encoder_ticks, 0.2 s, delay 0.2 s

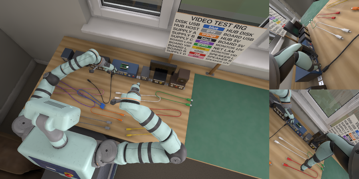R joints 110 102 -38 128 142 -118 98, 433 -270 1054, 0 0 -100, 100 0 0, 81, tips 13 -10 103, 18 89 104, 3 90 105. L joints 96 31 -51 70 112 -83 -2, 631 -45 832, 1 0 -100, -18 98 0, 19, tips 13 -24 104, 20 -55 106, 6 -55 105. Torso joints 91. Base. Camera 174 -351 1792, 36 11 -93, 26 -97 -1
3297,3214,1614,3509,3666,706,3161,81,13,-10,103,18,89,104,3,90,105,3143,2398,1470,2846,3326,1099,2026,19,13,-24,104,20,-55,106,6,-55,105,91,0,0,2048

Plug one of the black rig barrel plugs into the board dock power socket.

3297,3214,1614,3509,3666,707,3161,81,13,-10,103,18,89,104,3,90,105,3138,2397,1467,2833,3304,1118,2041,19,13,-23,104,20,-55,106,6,-56,105,91,0,0,2048
